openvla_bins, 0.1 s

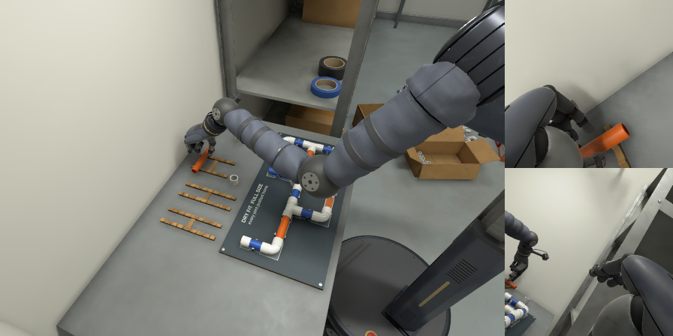R 474 -172 897, -85 27 45, -51 -63 -59, 96, tips 15 -12 123, 21 106 124, 4 106 125, -13 107 122, -28 104 102. L -159 -54 951, 1 68 73, 93 26 -26, 14, tips 15 -26 124, 15 -67 125, 6 -44 74, -10 -40 66, -21 -39 59. Camera 700, -1 -68 -73

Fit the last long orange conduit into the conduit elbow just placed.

128 128 128 128 128 128 255 128 128 128 128 128 128 128 128 128 128 128 128 128 128 128 128 130 131 128 128 128 37 128 128 128 128 128 128 128 128 128 128 128 128 128 128 128
